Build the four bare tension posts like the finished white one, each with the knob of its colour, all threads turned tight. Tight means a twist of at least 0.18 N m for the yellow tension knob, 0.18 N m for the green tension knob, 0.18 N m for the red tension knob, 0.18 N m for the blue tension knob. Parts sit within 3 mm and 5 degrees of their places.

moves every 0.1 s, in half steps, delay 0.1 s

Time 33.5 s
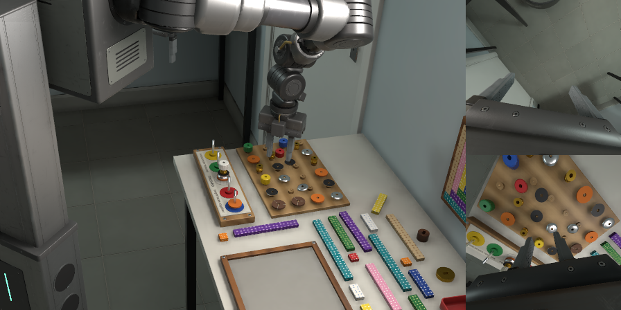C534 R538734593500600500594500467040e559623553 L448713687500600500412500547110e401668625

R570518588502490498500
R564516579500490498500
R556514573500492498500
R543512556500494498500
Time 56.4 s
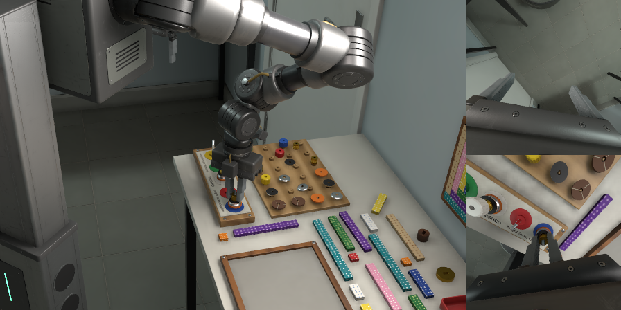C534 R509740555500600500588500453017e560637538 L448713687500600500412500547110e401668625

R500500500500500500515
hold
hold
hold
hold
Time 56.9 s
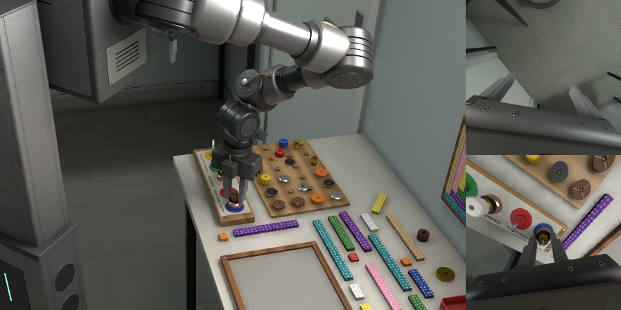C534 R509740555500600500588500453032e560637538 L448713687500600500412500547110e401668625

R500484500
R500460500
R506446510500496500500
R513448529500486500500
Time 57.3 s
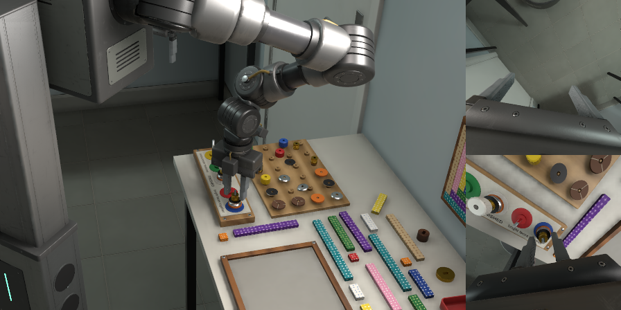C534 R509737555500600500588500453032e561635538 L448713687500600500412500547110e401668625

R527464557500472500500
R540484584500460500500e498460542
R547500602500452500500e492470548
R551508609500448500500e485478551
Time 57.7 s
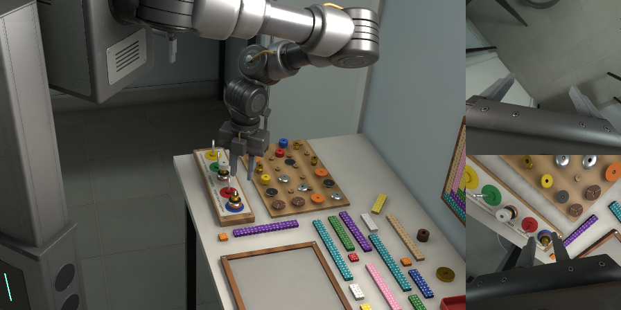C534 R514730565500600500595500468032e562628543 L448713687500600500412500547110e401668625

R551512609500448500500
R551516607500448500500
R551518607502448500500
R549520605502448500500
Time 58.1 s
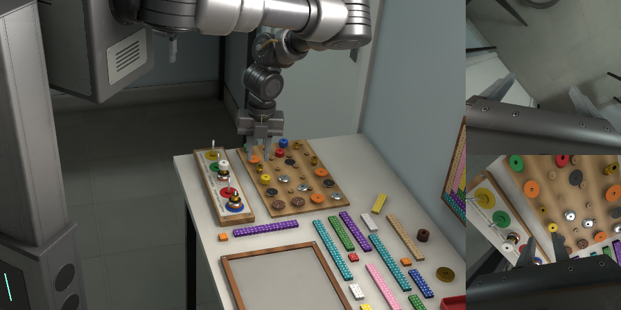C534 R524732587500600499600500504032e558624554 L448713687500600500412500547110e401668625

R549520607502448498500
R549520607500448498500
R549520603500450500500
R547520596500452500500
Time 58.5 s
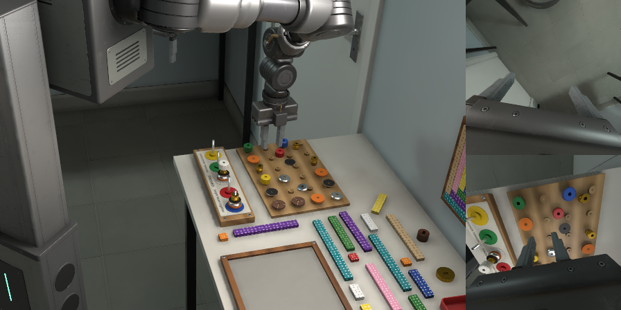C534 R534736609500600500592500539032e550625567 L448713687500600500412500547110e401668625

R538516580502464498500
R529510560502478498500
R518506533502490498500
hold
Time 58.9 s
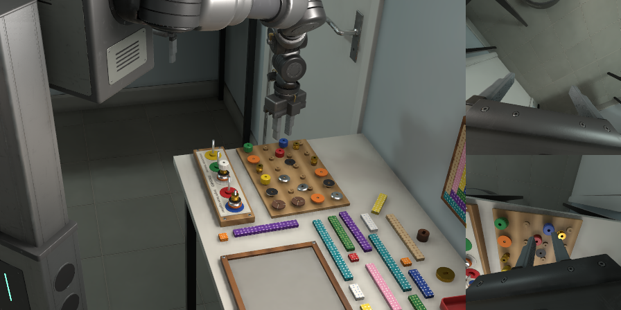C534 R542739625500600499579501562032e537628579 L448713687500600500412500547110e401668625

R502502502
R502500500500500500500
hold
R500500498
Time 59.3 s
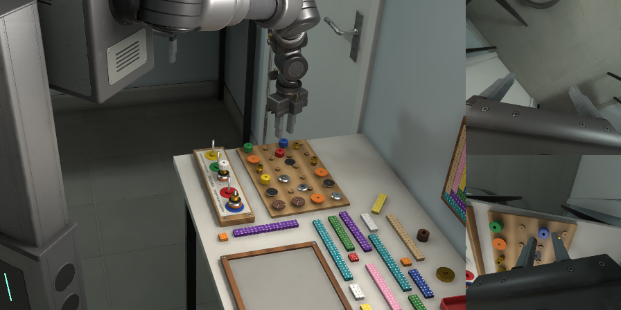C534 R543740627500600500578500563032e535629580 L448713687500600500412500547110e401668625

R500504498
R500520500
R502536500e474542501
R500540500
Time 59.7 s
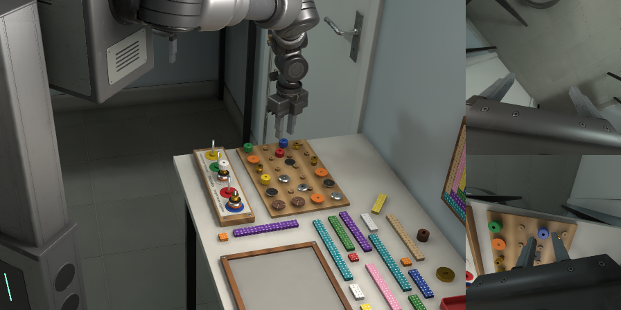C534 R543741627500600500578500563032e534631581 L448713687500600500412500547110e401668625

R500532500
R500518500
hold
hold
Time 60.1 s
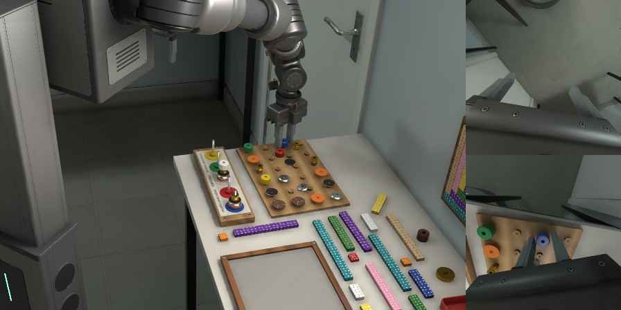C534 R543748627500600500578500563032e529638581 L448713687500600500412500547110e401668625

hold
R500500500500500500468
hold
hold
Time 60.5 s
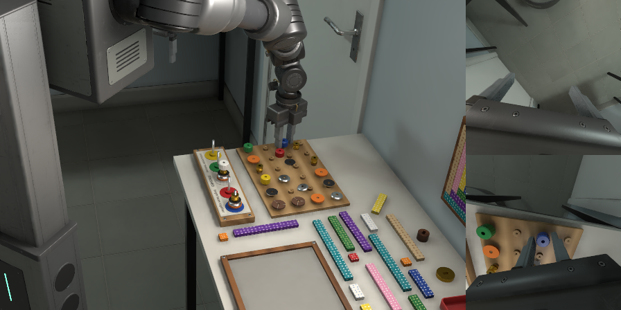C534 R543748627500600500578500563032e529638581 L448713687500600500412500547110e401668625

hold
R500498500
R500486500
R500466500
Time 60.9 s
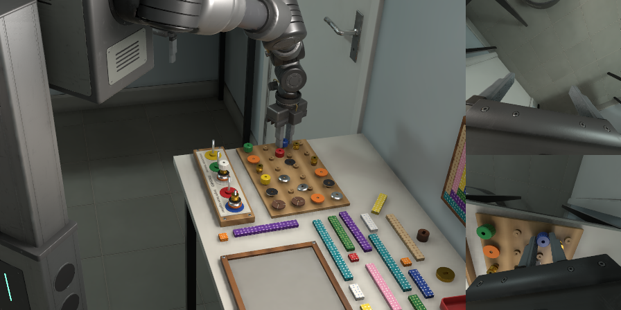C534 R543747627500600500578500563025e530637581 L448713687500600500412500547110e401668625

R493454484500496500500
R482454461500488500500
R469464432500476500500
R458472410500466502500
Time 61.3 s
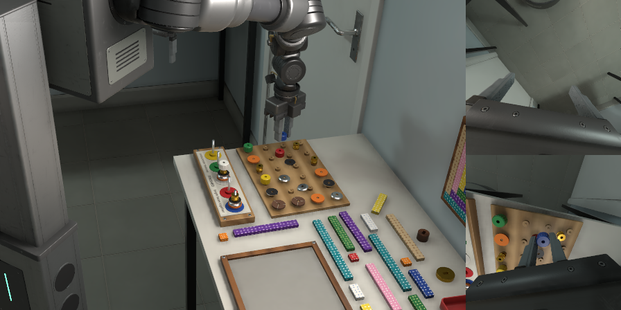C534 R541739622501600500574499567025e539630577 L448713687500600500412500547110e401668625

R451478395500460502500
R447480393498460502500
R447482393498460502500e545492438
R447482395498458500500e539498440
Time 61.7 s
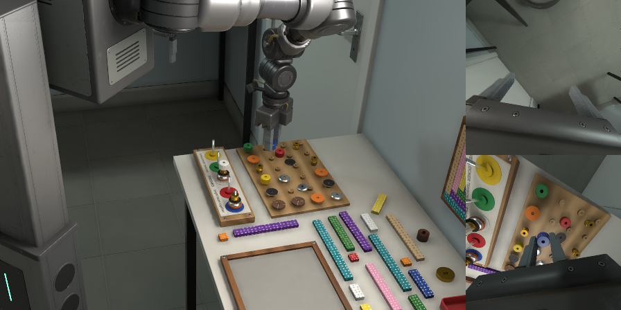C534 R531735602500600500554499584025e552622565 L448713687500600500412500547110e401668625

R449484393500458500500e533498446
R449482395500458500500
R449486393498460502500e522510451
R447494393498460502500e517526449
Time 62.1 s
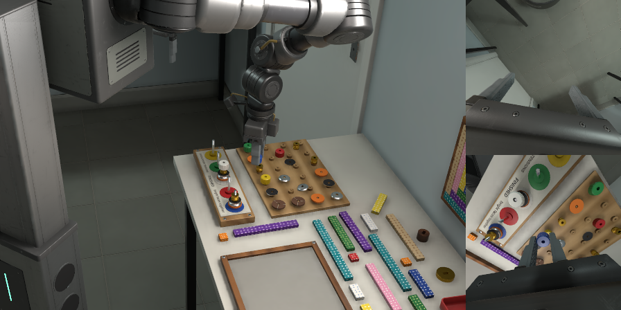C534 R521731581501600501527499596025e559622554 L448713687500600500412500547110e401668625

R451502399498462500500
R455506406500464500500
R464506424500474500500e504536460
R473506445e502534462
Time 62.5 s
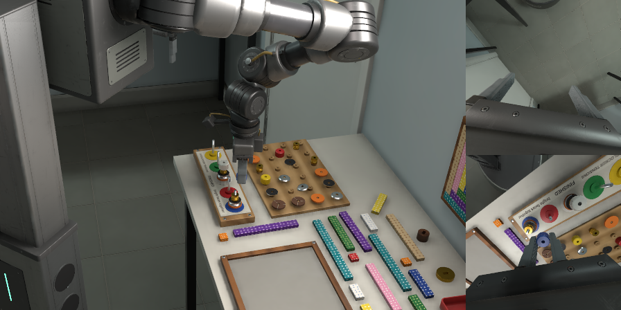C534 R512732561500600500501500600025e561627546 L448713687500600500412500547110e401668625

R485504469
R495502488
hold
hold
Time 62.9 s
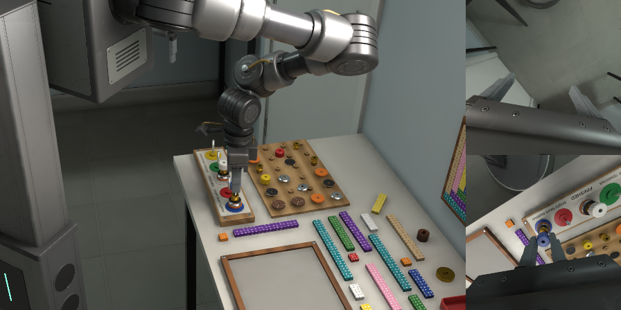C534 R509732555500600500499500600025e562631541 L448713687500600500412500547110e401668625

hold
hold
R500504500
R500510500
R500512500
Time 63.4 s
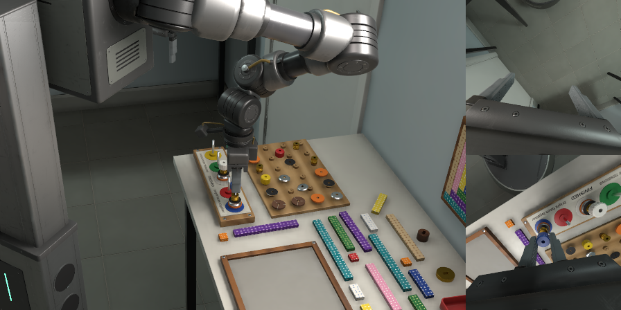C534 R509732555500600500499500600025e561631541 L448713687500600500412500547110e401668625

R500512500
R500512500
R500512500
R500510500
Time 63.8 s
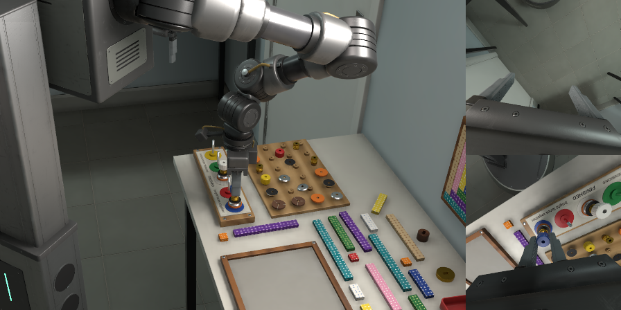C534 R509735555500600500499500600025e561633540 L448713687500600500412500547110e401668625

hold
hold
R500502500500546500500
R500502500500592500500
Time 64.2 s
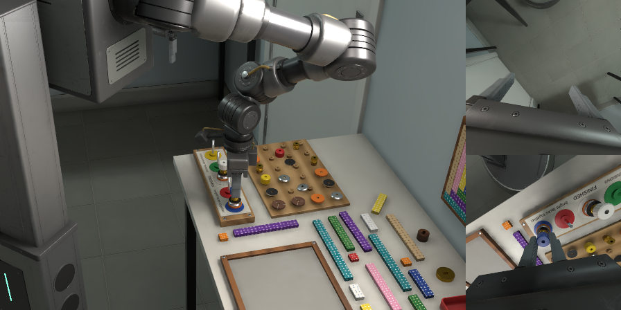C534 R509736555500600500499500600025e561634540 L448713687500600500412500547110e401668625

R500502500500618500500
R500502500500620500500e500508490
R500502500500622500500
R500502500500622500500
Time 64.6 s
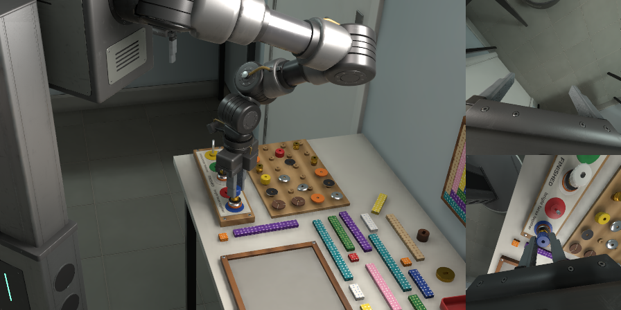C534 R509736555500600500564500576025e561635537 L448713687500600500412500547110e401668625

R500502502500624500500
R500502502500622500500e498508492
R500502502500622500500
R502502502500620500500
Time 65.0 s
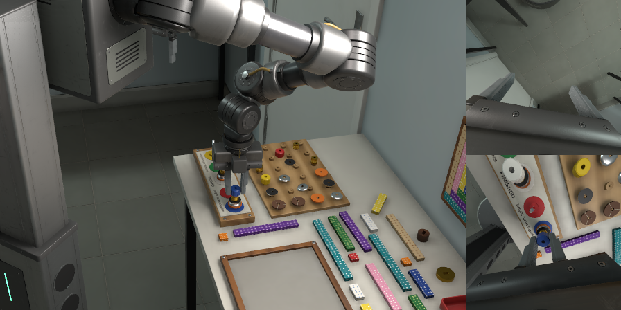C534 R509736555500600500600500503025e561637535 L448713687500600500412500547110e401668625

R502502502500622500500
R502502502500624500500e498508492
R502502502500622500500
R502502500500622500500
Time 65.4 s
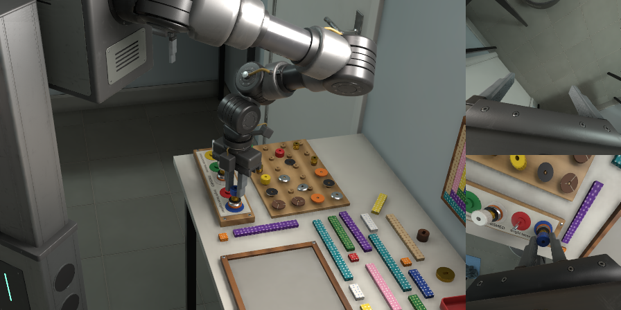C534 R509736555500600500570500428025e561639533 L448713687500600500412500547110e401668625

R504502500500620498500
R504502500500620498500e498506494
R504502500500622500500
R504502500500622500500
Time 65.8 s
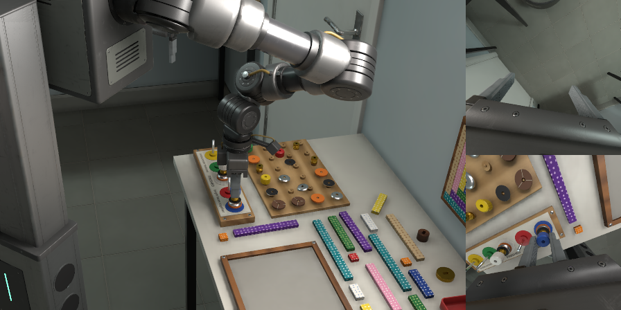C534 R508736555500600500493500400025e560641531 L448713687500600500412500547110e401668625

R504502500498624500500
R504502498498622500500e498506496
R502502498500620500500
R502502498500622498500
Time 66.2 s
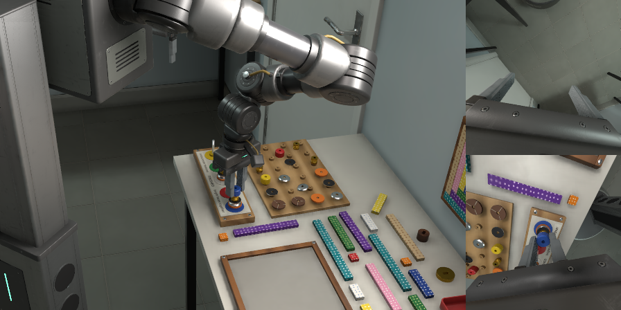C534 R509736556499600500421500438025e560642529 L448713687500600500412500547110e401668625

R502502498498622500500
R502502498498616500500
R502502498500576500500
hold
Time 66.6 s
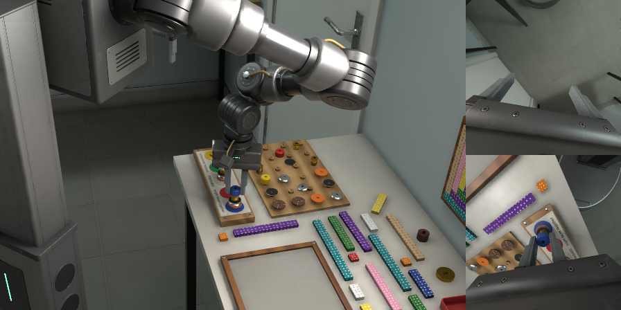C534 R509736556500600500401500517025e559644528 L448713687500600500412500547110e401668625

hold
hold
R500500500
hold
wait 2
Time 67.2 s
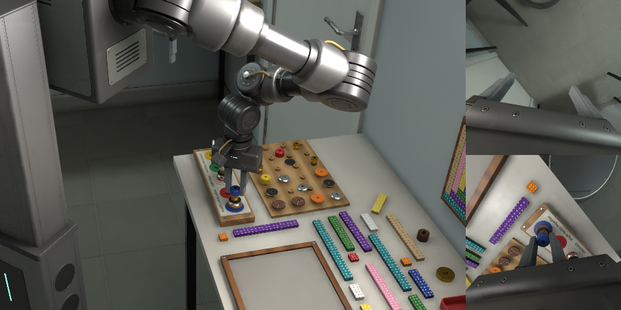C534 R509736556500600500404500529025e559644527 L448713687500600500412500547110e401668625

hold
hold
hold
hold
R500500500500500500510
R500500500500500500508
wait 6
R500500500500490500500
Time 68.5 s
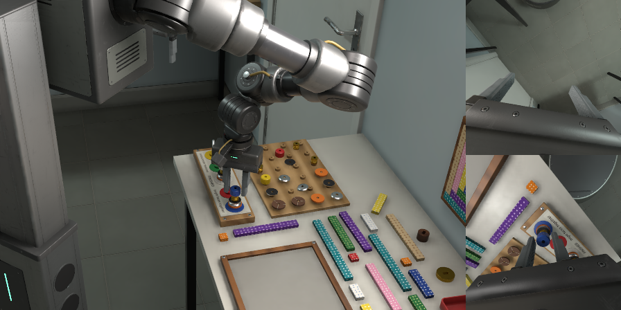C534 R509736556500600500404500529033e559644527 L448713687500600500412500547110e401668625

R500500498500450500500
R500502498500408500500
R500502498500384500500
R500500500500382500500e501492512
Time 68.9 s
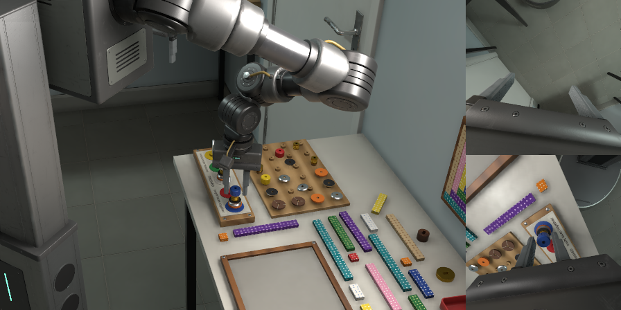C534 R509736555500600500400500498033e559644527 L448713687500600500412500547110e401668625

R500500500500380500500
R500500500500380500500
R500500498500380500500
R500498500500380500500e501490514
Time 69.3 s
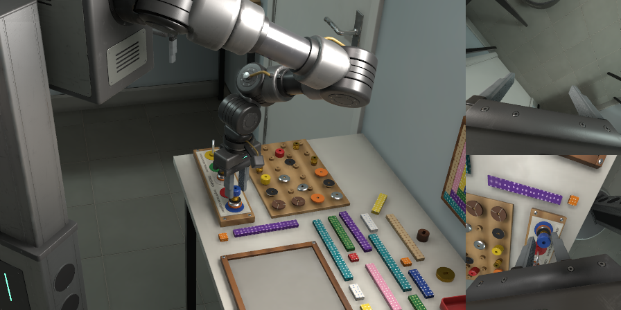C534 R509737555500600500435500424033e560643529 L448713687500600500412500547110e401669625

R500498500500380500500
R498500502500380500500
R498500500500382500500
R500500500500380500500e504490510
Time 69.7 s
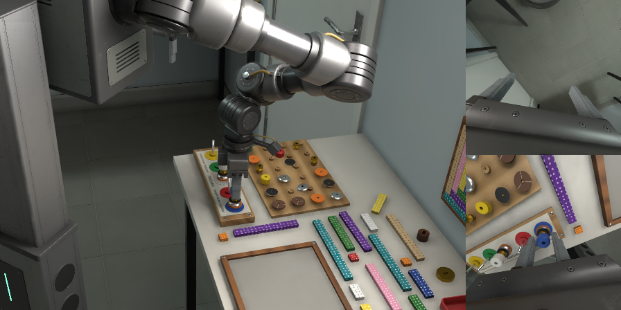C534 R509736555500600500512500401033e560641531 L448713687500600500412500547110e401669625

R500500500502378500500
R500500500500380500500
R500500500500380500500
R500500500500380500500e501490512
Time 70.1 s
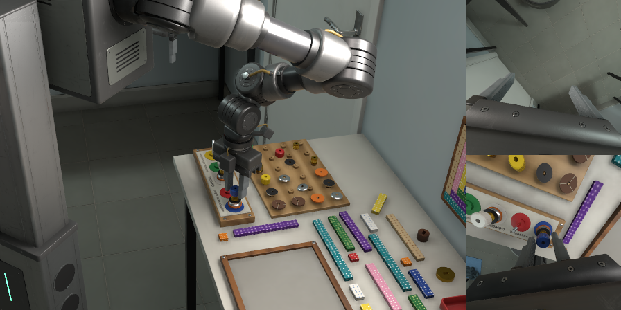C534 R509737555500600500582500443033e560640533 L448713687500600500412500547110e401668625

R500500500500382500500
R500498500500380500500
R500500500500380500500
R498500500500380502500e501490512
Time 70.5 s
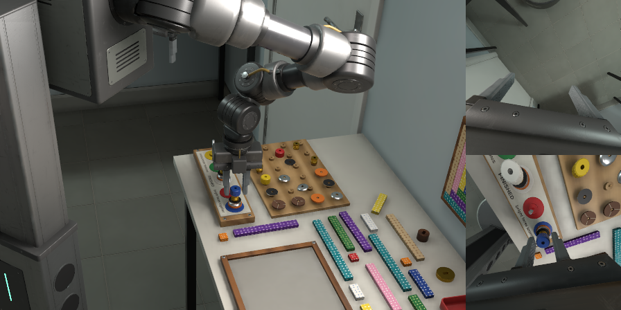C534 R509736556500600500597500523033e561638535 L448713687500600500412500547110e401668625

R498500500500380502500
R500498500500380500500
R500500500500380500500
R500500500500390500500e499490512
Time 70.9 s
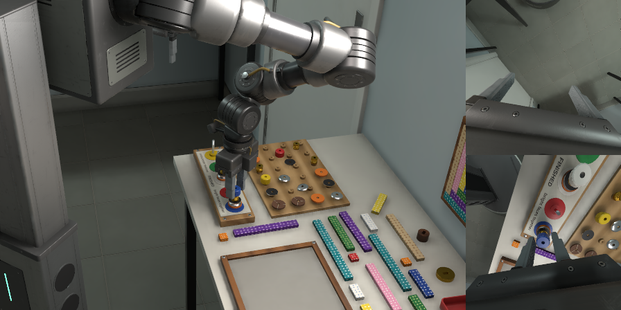C534 R509736555500600500548500588033e561636537 L448713687500600500412500547110e401669625

R500500500500432500500
R500500500500472500500
hold
hold
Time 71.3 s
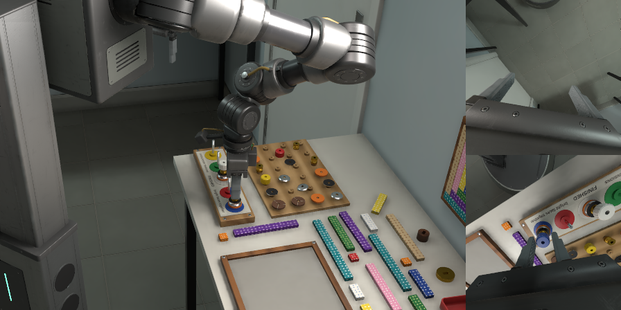C534 R509737556500600500498500600033e561635539 L448713687500600500412500547110e401668625

R500500498500502500467
hold
hold
hold
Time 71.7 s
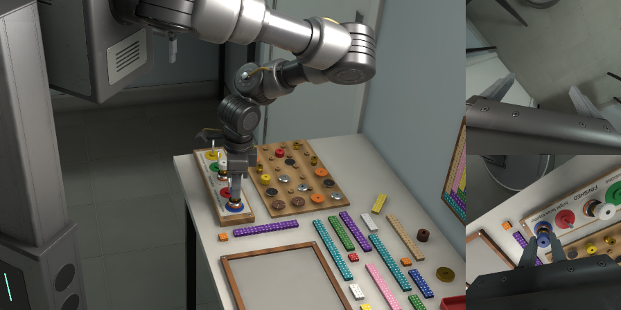C534 R509737555500600500499500600025e561635538 L448713687500600500412500547110e401668625

R498498500500510500500
R498498500500550500500
R498498500500592500500
R498498500500616500500
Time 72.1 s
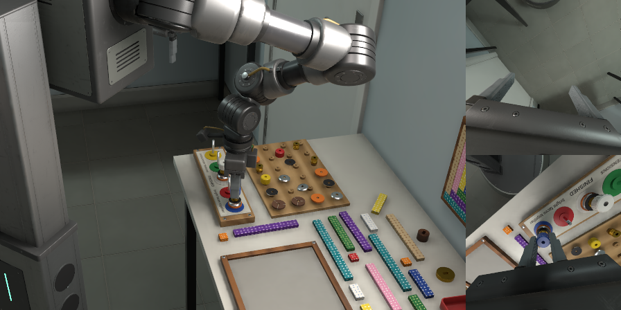C534 R509737555500600500521500598025e561636538 L448713687500600500412500547110e401668625

R498498500500620500500e500506492
R500498502500620500500
R500498502500620500500
R500498502500620500500
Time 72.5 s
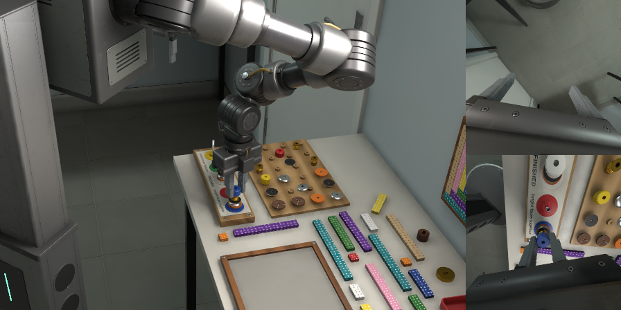C534 R509737555500600500586500551025e561637536 L448713687500600500412500547110e401668625

R500498502500620500500e498506492
R500498502500622500500
R500498502500622500500
R500498502500622500500e500506492
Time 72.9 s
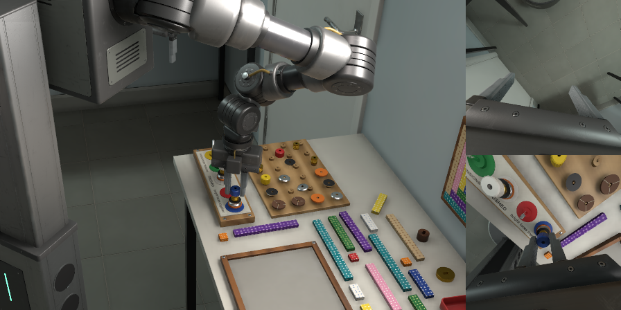C534 R509737555500600500595500470025e560639534 L448713687500600500412500547110e401668625

R502498502500622500500
R502498502500618500500
R502498502500618500500
R502498500500620498500e498504494
